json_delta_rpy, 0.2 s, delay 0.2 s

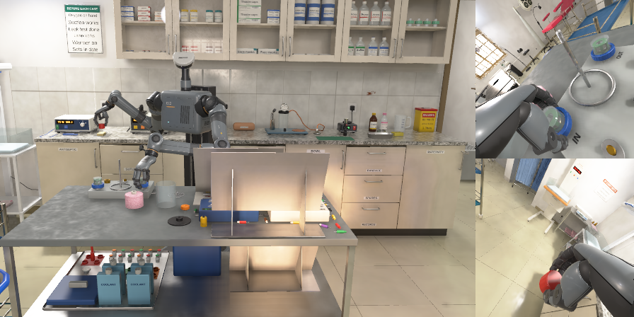R 87 -677 222, 0 0 -100, 45 -90 0, 32, tips 17 21 123, 26 70 125, 6 69 125, -14 43 57. L 602 119 66, 0 1 -100, -100 -9 0, 50, tips 17 -14 124, 27 -81 125, 6 -79 125, -13 -40 64. Base. Camera 2041 1393 656, -86 -45 -24, -46 89 2

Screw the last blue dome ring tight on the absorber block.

{"right": {"grip": 0.18}, "left": {"position": {"x": -0.7, "y": 0.3, "z": -0.1}, "rotation": {"roll": -0.2, "pitch": 0.1, "yaw": -21.3}, "grip": 0.36, "ring": {"ring_x": -0.1, "ring_y": 0.0, "ring_z": -2.7}}}
